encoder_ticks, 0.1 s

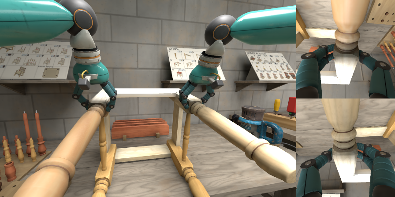R joints 76 74 -55 107 71 -80 -33, 551 -295 1007, 44 -5 -90, 10 99 0, 46, tips 0 -32 145, 12 31 146, -12 30 146. L joints 84 33 -50 90 55 -95 -32, 584 45 1009, 44 -4 -90, 9 100 0, 45, tips 0 32 145, 12 -30 146, -12 -30 146. Torso joints 474. Base. Head -15 8. Camera 198 -24 1086, 96 -25 -15, -25 -97 0
2910,2889,1427,3266,2853,1133,1674,46,0,-32,145,12,31,146,-12,30,146,3003,2429,1477,3067,2676,965,1687,45,0,32,145,12,-30,146,-12,-30,146,474,0,0,2048,1881,2143

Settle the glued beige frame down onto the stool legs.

2927,2871,1424,3239,2873,1108,1661,31,0,0,133,12,7,139,-12,6,139,3009,2425,1483,3038,2697,961,1665,31,0,0,133,12,-6,138,-12,-6,138,475,0,0,2048,1881,2144
